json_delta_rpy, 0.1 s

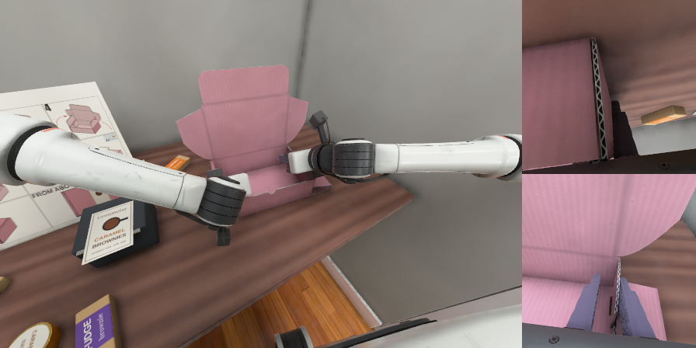R 557 -198 49, 81 11 -58, 12 -99 -3, 26. L 522 28 20, 78 10 -62, -12 99 1, 9. Base. Head -13 43. Camera 150 -18 386, 71 -16 -68, -22 -97 0

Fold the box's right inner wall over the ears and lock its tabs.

{"right": {"position": {"x": 0.6, "y": -3.8, "z": -0.4}, "rotation": {"roll": -0.4, "pitch": 0.0, "yaw": 0.2}, "grip": 0.06}, "left": {"grip": 0.00}}
